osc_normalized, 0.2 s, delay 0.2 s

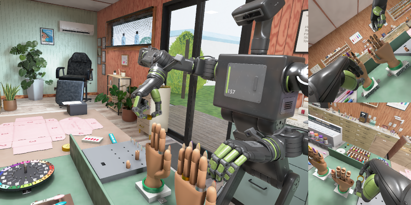R 520 -35 1034, 0 36 -93, 100 1 1, 8, tips 18 31 106, 18 63 108, 6 45 63, -10 43 56, -22 42 51. L 451 177 940, 63 -19 -75, -72 21 -66, 8, tips 15 -36 124, 21 -58 125, 4 -58 125, -12 -58 122, -28 -60 109. Camera 858 461 1218, -57 -80 -21, -82 57 6

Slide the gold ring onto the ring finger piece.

[0.015, 0.074, -0.022, 0.001, -0.006, -0.014, 1.00, 0.000, 0.000, 0.000, 0.000, 0.000, 0.000, 0.000, 0.000, 0.000, 0.000, 0.000, 0.000, 0.000, 0.000, 0.000, 0.000, 0.000, 0.000, 0.000, 0.000, 0.000, 0.84, 0.000, 0.000, 0.000, 0.000, 0.000, 0.000, 0.000, 0.000, 0.000, 0.000, 0.000, 0.000, 0.000, 0.000, 0.000]
